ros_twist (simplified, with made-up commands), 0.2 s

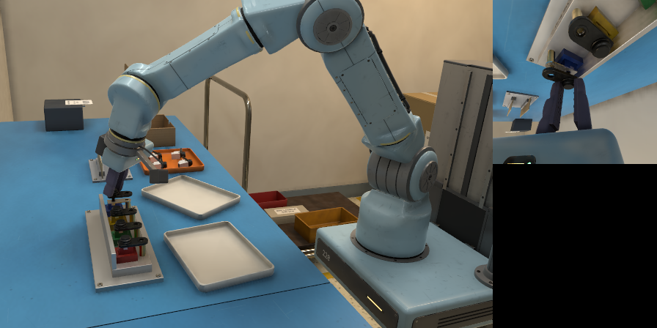R 634 -94 75, 26 -21 -94, 65 76 0, 16. Camera 701 733 419, -35 -87 -34, -93 35 5

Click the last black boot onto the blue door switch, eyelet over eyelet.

twist: {linear: {x: 0.002, y: -0.001, z: -0.028}, angular: {x: 0.00, y: 0.00, z: -0.10}}
gripper: {position: 0.006}
